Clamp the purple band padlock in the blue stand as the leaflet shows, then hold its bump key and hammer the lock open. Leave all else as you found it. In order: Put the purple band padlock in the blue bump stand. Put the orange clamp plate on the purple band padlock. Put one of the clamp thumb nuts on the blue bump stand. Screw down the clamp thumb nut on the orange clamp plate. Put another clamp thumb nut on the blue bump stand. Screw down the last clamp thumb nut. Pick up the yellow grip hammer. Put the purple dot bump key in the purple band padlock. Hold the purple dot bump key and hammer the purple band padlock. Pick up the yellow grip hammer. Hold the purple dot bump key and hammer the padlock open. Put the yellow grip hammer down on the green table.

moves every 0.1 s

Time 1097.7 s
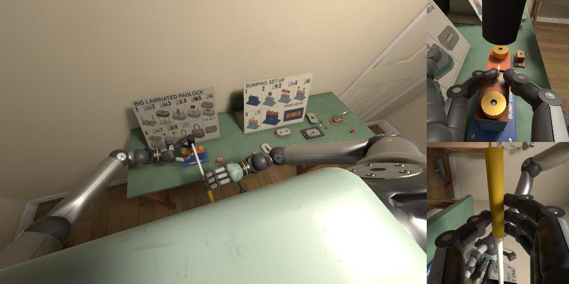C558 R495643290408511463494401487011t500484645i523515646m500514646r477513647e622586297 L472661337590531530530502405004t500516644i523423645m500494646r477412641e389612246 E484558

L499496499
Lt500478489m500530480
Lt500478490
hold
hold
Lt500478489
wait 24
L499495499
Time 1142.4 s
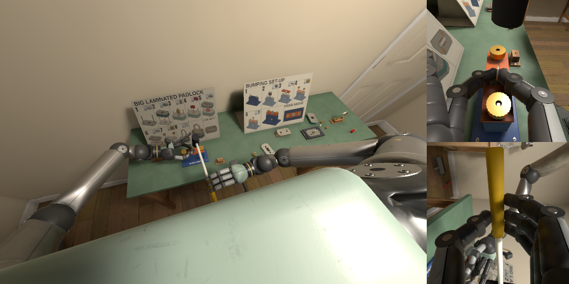C558 R499642289407510465495401486011t500484645i523515646m500514646r477513647e625583295 L472661337593530521521503402000t500507644i523413641m500494646r477414642e390610253 E484558

hold
R493483500508500499500
R488468501514499498500
R491460501516499500500
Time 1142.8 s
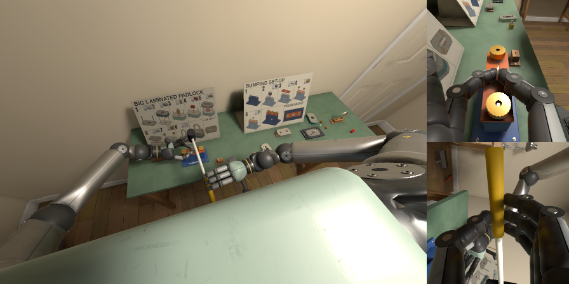C558 R496633289407516466493404474011t500484645i523515646m500514646r477513647e626580296 L472661337593530521521503402000t500507644i523413641m500494646r477414642e390610253 E484558

R496461500514500502500
R499475499508500502500
R499498499501500501500t500521490i500487494m500486494r500490496
R499543503486500496500
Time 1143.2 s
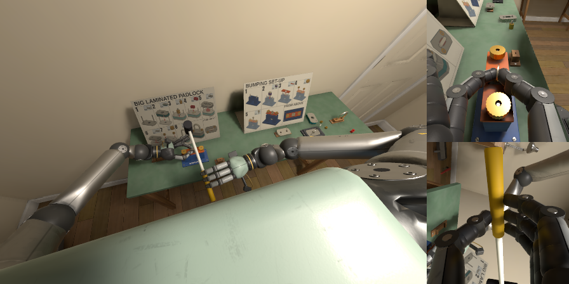C558 R496628290407517467494405468011t500484645i523514645m500514646r477514647e629575295 L472661338593530521521503402000t500507644i523413641m500494646r477414642e390610253 E484558

R499585507472500491500
R499583505473500491500i500489495
R499507498498500499500
R500434491522500507500e525460496
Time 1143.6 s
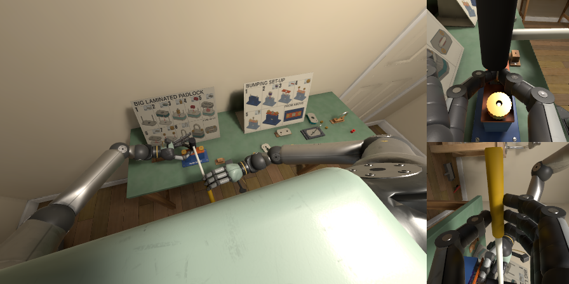C558 R496644291408515463489402486011t500484645i523515645m500514646r477512647e621588297 L472661337593530520521503402000t500507644i523413641m500494646r477414642e390610252 E484558

R501438490520500506500e523462496
R501501495500500499500
R500534501490500496500
R499522502493500498500
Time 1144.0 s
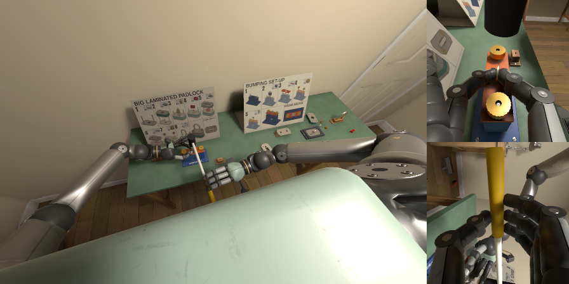C558 R496643290408516464489402484011t500484645i523515645m500514646r477513647e624583297 L472661337593530521521503402000t500507644i523413641m500494646r477414642e390610253 E484558

hold
hold
hold
hold
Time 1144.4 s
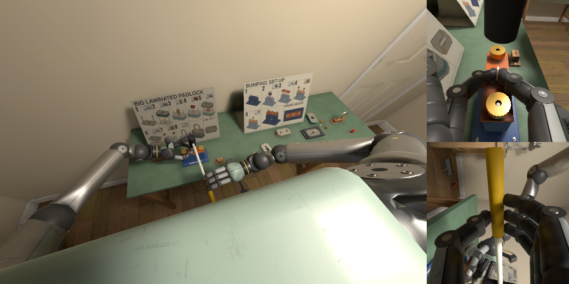C558 R496643290408516464489402484011t500484645i523515645m500514646r477513647e624584297 L472661337593530521521503402000t500507644i523413641m500494646r477414642e390610253 E484558

R499482497507501501500
R498463496513501502500
R498456496516501504500
R499460498514500505500i500489496
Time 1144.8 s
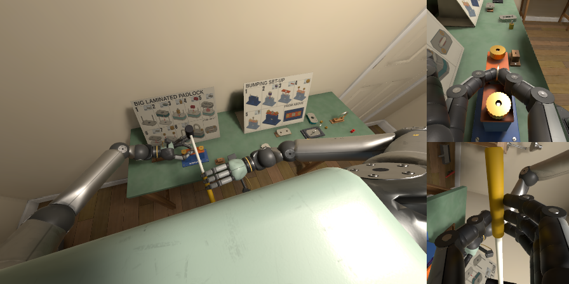C558 R496629289407519468492406468011t500484645i523515645m500514646r477513647e628577295 L472661337593530521521503402000t500507644i523413641m500494646r477414642e390610253 E484558

R499476499508500503500
R499498500501500501500
R499542503487500496500
R499582506473500491500
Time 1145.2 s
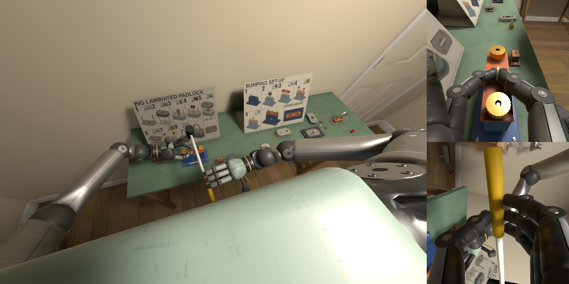C558 R496637291408518466489403477011t500484645i523515645m500514646r477513647e627578296 L472661338593530521521503402000t500507644i523413641m500494646r477414642e390610254 E484558

R498588506471500490500e466549513
R499517499494500498500
R500437492521500506500t500522490i500492498r500487495
R502431489523500506500 L499498498
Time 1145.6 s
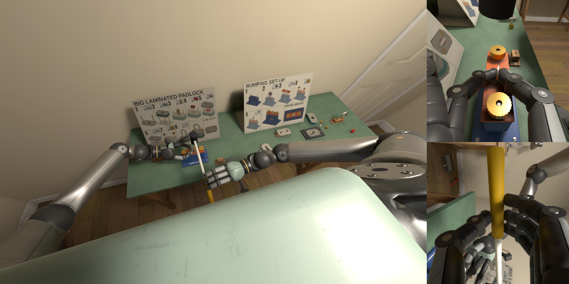C558 R496636290408518466490403476011t500484645i523515645m500514646r477513647e625582296 L472661337593530521521503402000t500507644i523413641m500494646r477414642e390610253 E484558

R501492494503500500500i500489496r500491496
R500533501490500497500
R499525502492500498500
R499506499
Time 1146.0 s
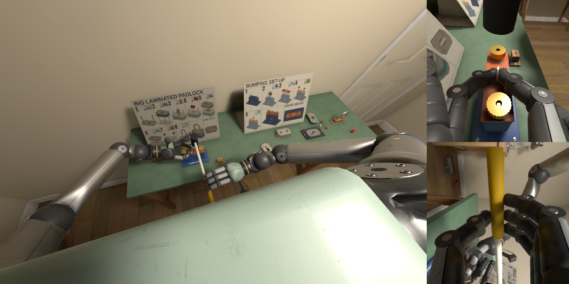C558 R496642290408518465487402483011t500484645i523515645m500514646r477513646e624583296 L472661337593530520521503402000t500507644i523413641m500494646r477414642e390610252 E484558

hold
hold
hold
R499482499506498502500
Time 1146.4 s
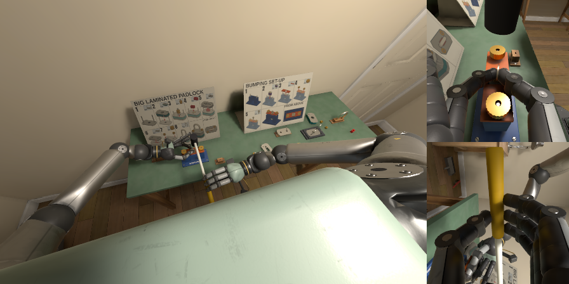C558 R496642290408518465487402483011t500484645i523515645m500514646r477513646e624583296 L472661337593530521521503402000t500507644i523413641m500494646r477414642e390610253 E484558

R499464498511496504500
R499456497514496505500
R499460498514498505500
R499475499
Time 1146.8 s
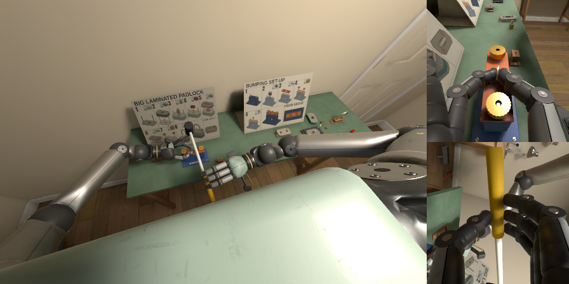C558 R496625290409519464495407464011t500484645i523515645m500514646r477513646e628575296 L472661337593530521521503402000t500507644i523413641m500494646r477414642e390610253 E484558

R499498500501500501500
R499540503487500496500e486521509
R499579506474500491500e471543514
R499592507470500490500t500522489i500491497r500489496e463552513
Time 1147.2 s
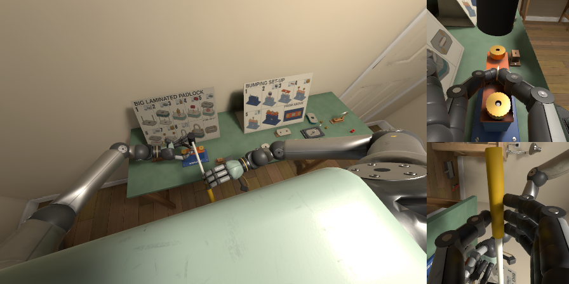C558 R496647292410517459487401489011t500484645i523515645m500514646r477513646e623584299 L472661337593530521521503402000t500507644i523413641m500494646r477414642e390610253 E484558

R499533500490500496500
R500451493516500505500
R502419489526501508500i500494498r500486494
R502469492511501502500i500489497r500492497
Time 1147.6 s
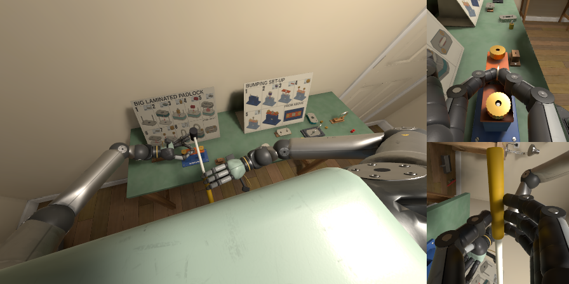C558 R496633290409518463492404473011t500484645i523515645m500514646r477513646e625580297 L472661337593530521521503402000t500507644i523413641m500494646r477414642e390610253 E484558

R501525499493500497500
R499533502489500497500i500491497r500489496
hold
hold
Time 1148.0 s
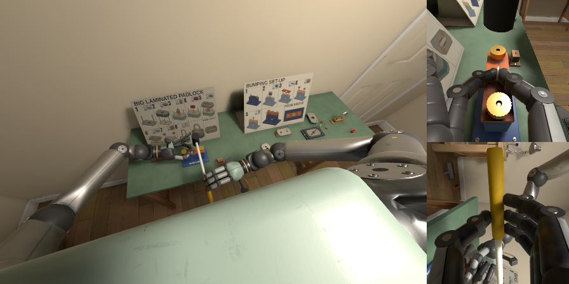C558 R496642290410517461488402485011t500484645i523515646m500514646r477513646e623584297 L472661337593530521521503402000t500507644i523413641m500494646r477414642e390610252 E484558

hold
hold
hold
L499499500500507500500
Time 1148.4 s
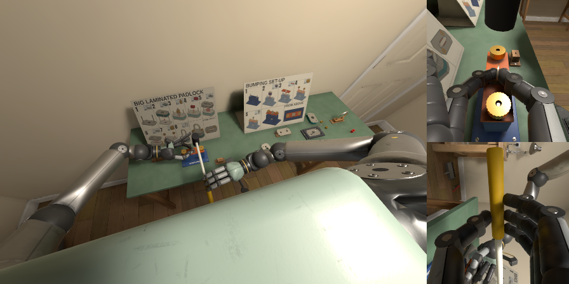C558 R496642290410517461488402484011t500484645i523515646m500514646r477513646e623584298 L472661337593530520520503402000t500507644i523413641m500494646r477414642e390610253 E484558

L499499501500512500500
L499499501500509500500
hold
hold
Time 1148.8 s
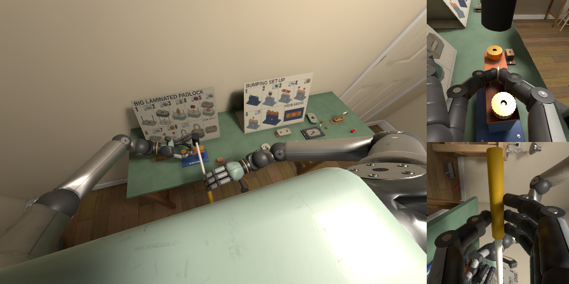C558 R496642290410517461488402484011t500484645i523515646m500514646r477513646e623584297 L472661337595530510509503400000t500508644i523413641m500494646r477414642e392606262 E484558

hold
R509499501
R520499504
R528499507
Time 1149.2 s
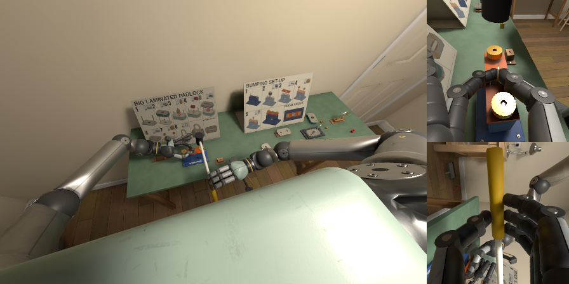C558 R502642291410517461488402484011t500484645i523515646m500514646r477513646e625581296 L472661338595530510509503400000t500508644i523413641m500494646r477414642e392606262 E484558

R533500508
R537502512500499500500
R540504516500498500500
R542507520499498500500
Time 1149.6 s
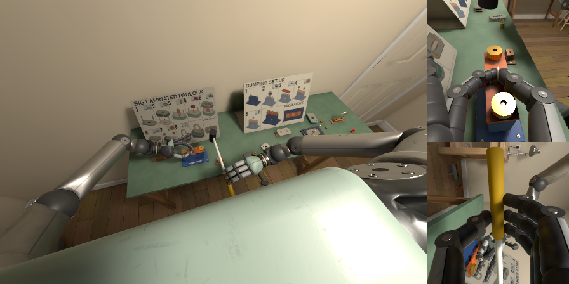C558 R519644298410518460488402485011t500484645i523515646m500514646r477513646e630573294 L472661338595530510509503400000t500508644i523413641m500494646r477414642e392606262 E484558

R542510522498498500500
R540511523498498500500
R541511524498498500500
R541511524498497500500e492501514
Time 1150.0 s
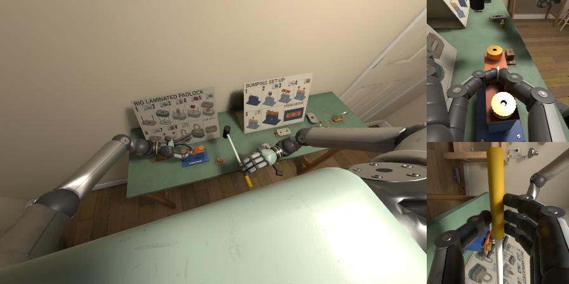C558 R537649308411516457488401489011t500484645i523515646m500514646r477513646e630571294 L472661338595530510509503400000t500508644i523413641m500494646r477414642e392606262 E484558

R539511524498497500500e488503520
R535511528497498500500e482507525
R530512532496499500500e474509532
R515510538496500499500
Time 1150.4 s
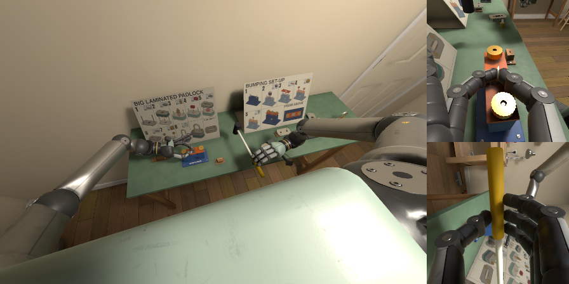C558 R552654322412513454488401494011t500484645i523515646m500514646r477513646e623574304 L472661338595530510509503400000t500508644i523413641m500494646r477414642e392606262 E484558

R501510545496502498500
R493509546495502498500
R491509547495503498500
R490510546495503498500
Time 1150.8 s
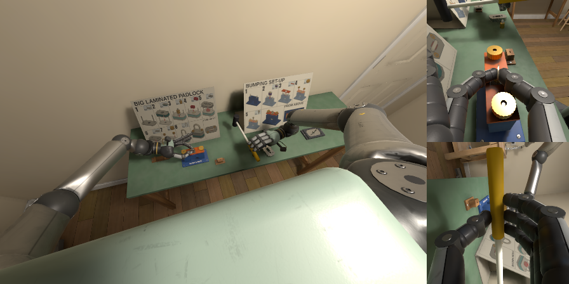C558 R551658342411512457485401503011t500484645i523515646m500514646r477513646e608579318 L472661337595530510509503400000t500508644i523413641m500494646r477414642e392606262 E484558

R490512544496503496500
R489515530500501491500
R489519516505499485500
R491518504508499482500
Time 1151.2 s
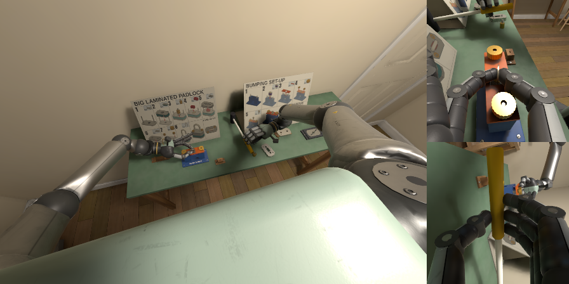C558 R547666354414527458469405501011t500484645i523515646m500514646r477513646e594584324 L472661337595530510509503400000t500508644i523413641m500494646r477414642e392606262 E484558

R492514498510499482500
R493511495512498483500
R493509496512498483500
R493508497511499482500
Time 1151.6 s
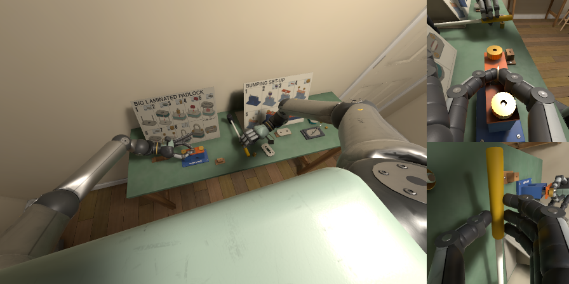C558 R544672353425554462446417487011t500484645i523515645m500514646r477513647e603578321 L472661337595530510509503400000t500508644i523413641m500494646r477414642e392606262 E484558

R493507497511500482500
R492506497511500482500
R492506497510500482500
R491505497509500482500
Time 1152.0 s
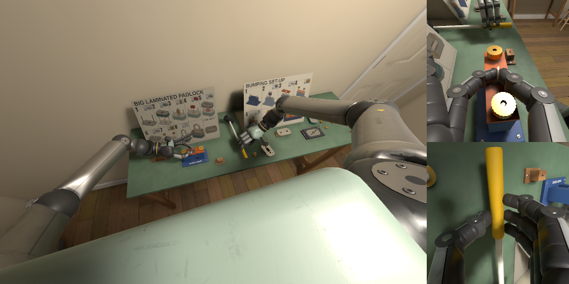C558 R541676352443577472427437476011t500484645i523514645m500514646r477513647e611575317 L472661337595530510509503400000t500508644i523413641m500494646r477414642e392606262 E484558

R491504497508501481500
R492503497507501481500
R491503497507501481500
R492503497506501481500
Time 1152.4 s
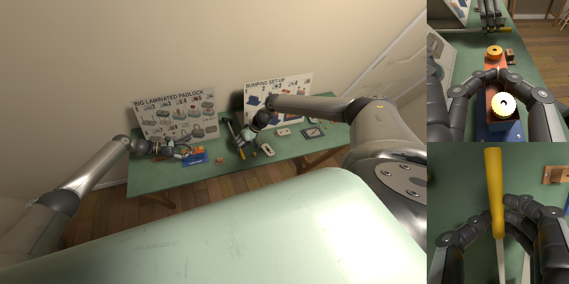C558 R538678352467593481412463472011t500484645i523514645m500514646r477513647e609573319 L472661337595530510509503400000t500508644i523413641m500494646r477414642e392606262 E484558

R492502497505501481500
R493502497504501482500
R493502497503501483500
R494501497503501485500
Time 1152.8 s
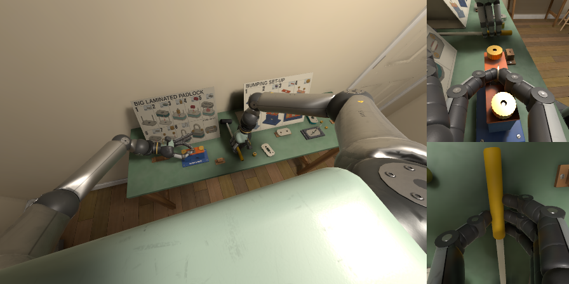C558 R536680351492599487405488471011t500484645i523514645m500514646r477513647e599574326 L472661337595530510509503400000t500508644i523413641m500494646r477414642e392606262 E484558

R495500498502500487500
R496500498501500489500
R497500498501501490500
R497499498502500492500e478498510
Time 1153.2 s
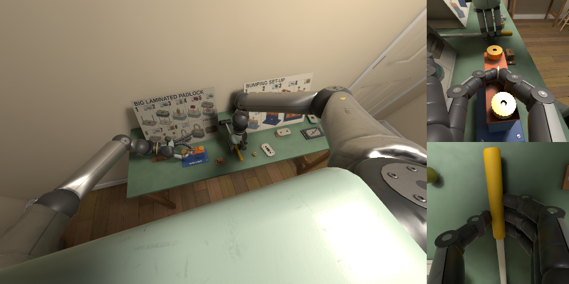C558 R535680351508599489404504472011t500485645i523514645m500514646r477514647e589575331 L472661337595530510509503400000t500508644i523413641m500494646r477414642e392606262 E484558

R498499498501500494500
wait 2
R500499499
hold
Ri500492498
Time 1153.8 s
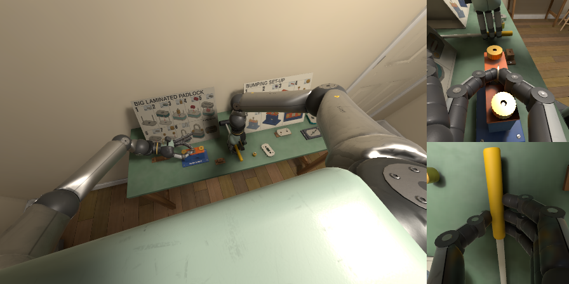C558 R535680351512599489404508472011t500485645i523514645m500514646r477514647e585574332 L472661337595530510509503400000t500508644i523413641m500494646r477414642e392606262 E484558

R499500499501501498500e491496505
R498500499501501495500e483494508
R497500500502501493500e477494509
R498500500502502492500e474494509
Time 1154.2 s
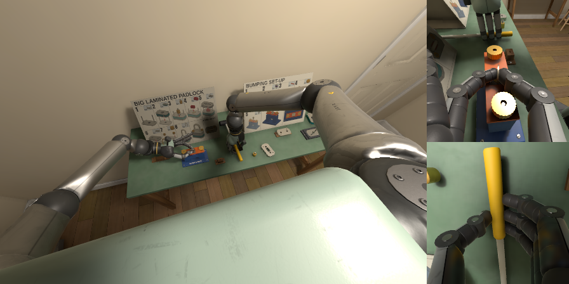C558 R534680351518598491405515473011t500485645i523514646m500514646r477514647e580572335 L472661337595530510509503400000t500508644i523413641m500494646r477414642e392606262 E484558

R498500499502502492500
R498500499502502492500e476497506
R499501499502502493500
R499499500502501495500e483496504
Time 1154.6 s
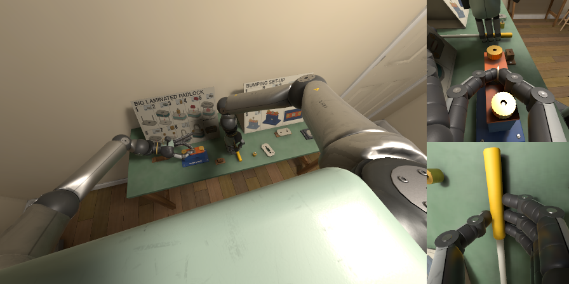C558 R534681351529596493406526477011t500485645i523514646m500514646r477514647e571571338 L472661337595530510509503400000t500508644i523413641m500494646r477414642e393606262 E484558

hold
hold
hold
Rt500511496i500496499m500493498r500494498
R500500499t500499500i500499500m500499500r500499500
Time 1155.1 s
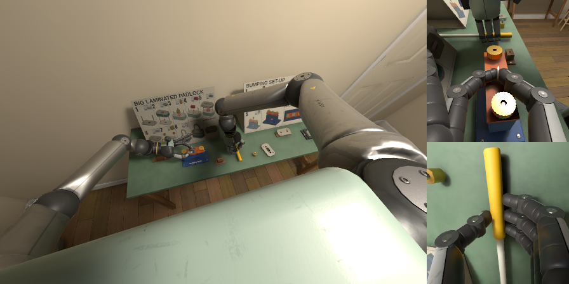C558 R534680351531595494407528477012t500484645i523514646m500514646r477514647e569570338 L472661337595530510509503400000t500508644i523413641m500494646r477414642e392606262 E484558

Ri500501500m500501500r500501500
hold
Rt500501499i500502500m500501500r500502500
Rt500500499i500502500m500502500r500503500
Rt500496499i500505500m500505500r500507500
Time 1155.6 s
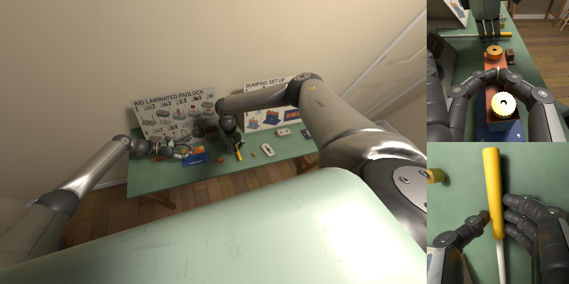C558 R534681351531595494407528477016t500481645i523516646m500516646r477514646e569570338 L472661337595530510509503400000t500508644i523413641m500494646r477414642e392606262 E484558

Rt500492499i500508500m500508500r500513500
Rr500513501
Rt500496500r500513501
Rr500511502
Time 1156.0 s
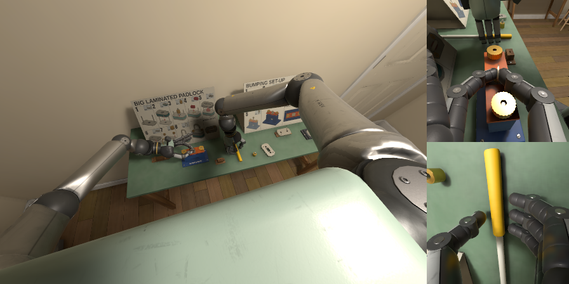C558 R534680351531595494407529477030t500475644i523523646m500523646r477521645e569570338 L472661337595530510509503400000t500508644i523413641m500494646r477414642e392606262 E484558

Rr500511502
hold
Ri500500501r500510503
R500497499r500510503
R500492498e498492502
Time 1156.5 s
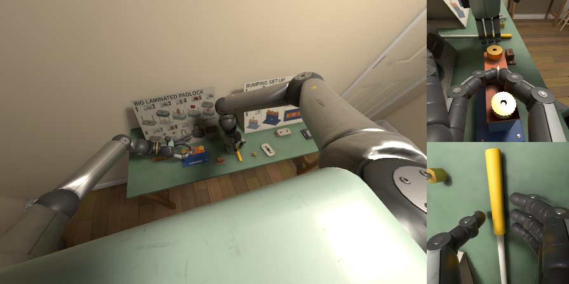C558 R534679351530595494407528477031t500474645i523524647m500524646r477528647e569569338 L472661337595530510509503400000t500508644i523413641m500494646r477414642e392606262 E484558

R500491498r500508502e498492502
R500494499r500499500e496495502
Rr500493499
hold
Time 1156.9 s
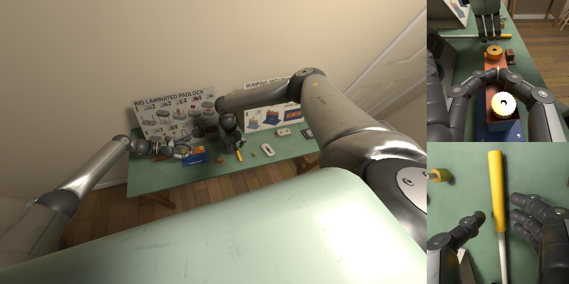C558 R534678351531595494407529477031t500474645i523524647m500524646r477528647e569566339 L472661337595530510509503400000t500508644i523413641m500494646r477414642e392606262 E484558

Rr500495499
R500500499500500502500t500502500i500498499m500498500
R501500499501500504500t500500501m500500501
R502500499502499506500t500504499i500497499m500498499r500497499e513494499
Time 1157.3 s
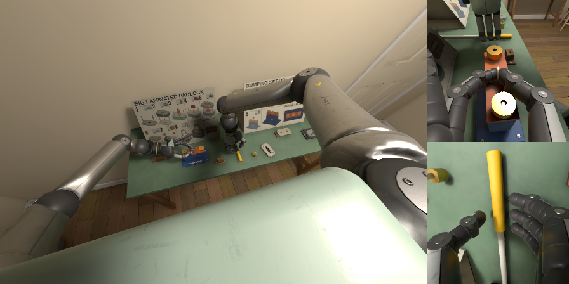C558 R534678351527596495406525477030t500475645i523522646m500523647r477525646e571566339 L472661337595530510509503400000t500508644i523413641m500494646r477414642e393606262 E484558

R502500499503499508500t500501500i500499500m500499500r500499500
R502501498504499510500t500501500i500501500
R502502499504499511500t500505499i500498500m500497500r500498500
R503502499503499511500t500500501i500500501m500499500r500499500
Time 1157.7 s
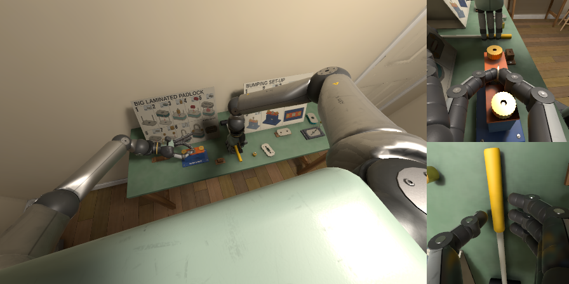C558 R535679351513599500404512477025t500478644i523521646m500521646r477523646e582564336 L472661337595530510509503400000t500508644i523413641m500494646r477414642e392606262 E484558

R503501499503499510500t500501500i500500501
R502501499503499508500t500498500m500501500r500499500
R501501499503499507500t500499500
R500503499502499505500
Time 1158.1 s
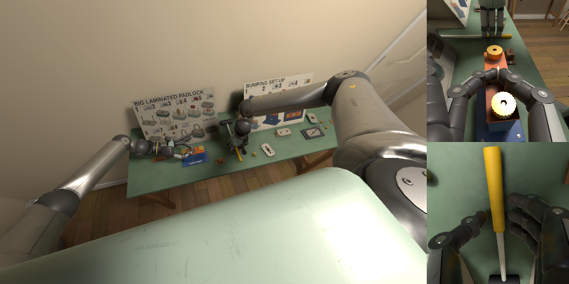C558 R535680351501600504403502475026t500477645i523522647m500521646r477522646e592564332 L472661337595530510509503400000t500508644i523413641m500494646r477414642e392606262 E484558

R501507499501500503500
R500507499
hold
R500501499
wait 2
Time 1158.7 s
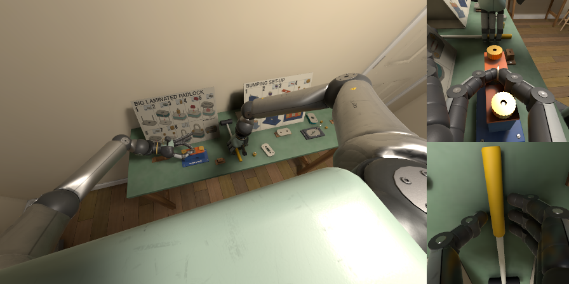C558 R535682351499600504403500475026t500477645i523521647m500521646r477522646e594566332 L472661338595530510509503400000t500508644i523413641m500494646r477414642e392606262 E484558

Rt500503500i500497500m500497500r500497500
R501500499501500500500t500504500i500495500m500495500r500496500
Rt500504500r500496500
Rt500504500i500495500m500495500r500496500
Rt500504500i500495500m500495500r500496500
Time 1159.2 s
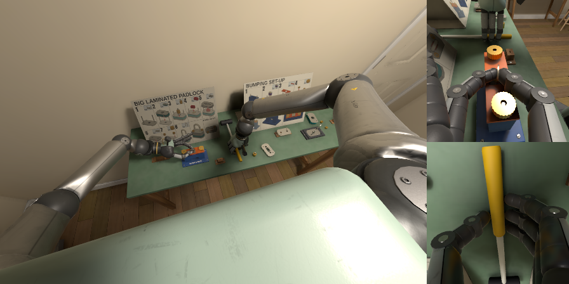C558 R535682351499600505403500475018t500481645i523517647m500517646r477518646e594566331 L472661338595530510509503400000t500508644i523413641m500494646r477414642e392606262 E484558

Rt500504500i500495500m500495500r500496500
Rt500499500i500495500m500501500r500496500
Rt500501500i500499500m500499500r500501500
R501501499t500509497i500496498m500495498r500497499
Rt500518493i500492497m500490497r500493497
Rt500523489i500488495m500487495r500488495
hold
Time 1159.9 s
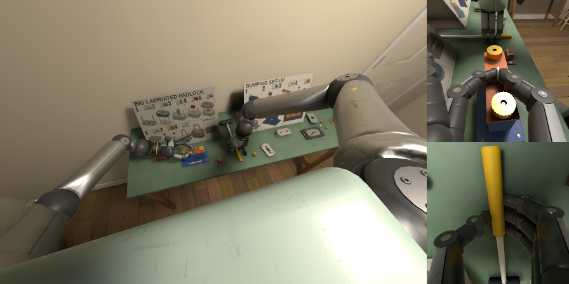C558 R535682351499600505403500475012t500484644i523514646m500514647r477514646e594566331 L472661337595530510509503400000t500508644i523413641m500494646r477414642e392606262 E484558

Rm500487495r500488496
Ri500488496
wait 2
R501498499499500503500
R501496499498500507500
R502495500497500511500
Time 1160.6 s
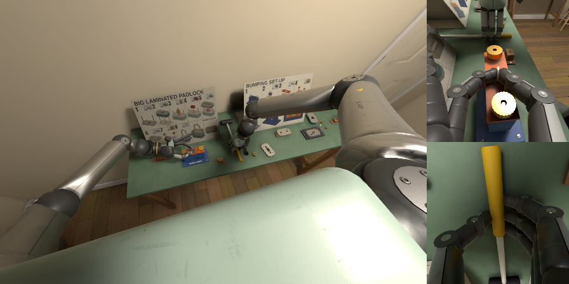C558 R535682351492600502403493476012t500484644i523514646m500514647r477514646e597565330 L472661337595530510509503400000t500508644i523413641m500494646r477414642e392606262 E484558

R504496500497500513500
R505496500498500516500
R505496500498499518500
R506496501497499519500
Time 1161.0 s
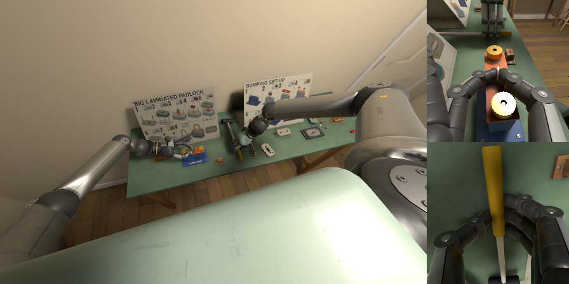C558 R537680352468595498408469476012t500484644i523514646m500514647r477514646e609565322 L472661337595530510509503400000t500508644i523413641m500494646r477414642e392606262 E484558

R506496502496499520500
R506496501495499520500
R507496501495499519500
R506495501495500519500e506504493
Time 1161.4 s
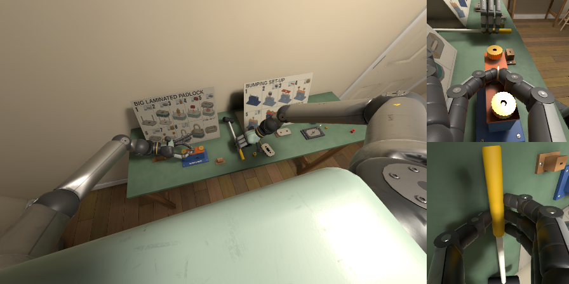C558 R539679353442581491422442478012t500484644i523514646m500514647r477514646e616567315 L472661337595530510509503400000t500508644i523413641m500494646r477414642e392606262 E484558

R507494501494500519500
R507493501493499519500
R507493500492500519500
R506493500492500518500
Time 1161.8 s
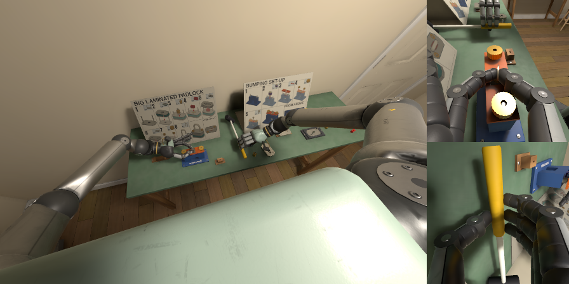C558 R542675353422561483441421486012t500484644i523514646m500514647r477514646e617570313 L472661337595530510509503400000t500508644i523413641m500494646r477414642e392606262 E484558

R506492501492500518500
R505491501491501517500
R505490501490501517500
R505488501489501517500
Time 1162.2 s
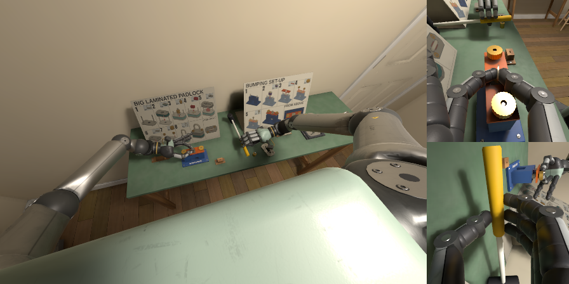C558 R544671354410536477463407499012t500484644i523514646m500514647r477514646e613578313 L472661337595530510509503400000t500508644i523413641m500494646r477414642e392606262 E484558

R505488501490502516500
R505486501491502517500
R505483498491502517500
R504478489494501516500
